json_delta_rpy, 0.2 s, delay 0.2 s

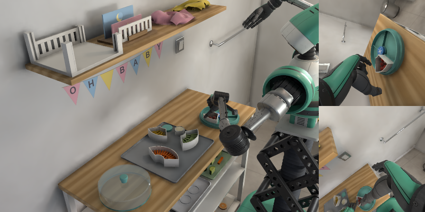R 403 -269 494, 33 73 -60, 66 -63 -41, 96, tips 15 -12 123, 21 106 124, 4 106 125, -13 107 122, -28 104 102. L 428 103 96, 56 6 -83, -10 99 0, 54, tips 15 1 124, 15 -94 126, 6 -43 72, -10 -40 62, -21 -39 57. Base. Camera -252 1417 1007, 53 -68 -51, -80 -59 -4

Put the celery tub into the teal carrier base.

{"left": {"position": {"x": 0.4, "y": 27.9, "z": 0.1}, "rotation": {"roll": -0.4, "pitch": 0.4, "yaw": 13.4}, "grip": 0.57, "ring": {"ring_x": 0.0, "ring_y": 1.3, "ring_z": 1.2}}}
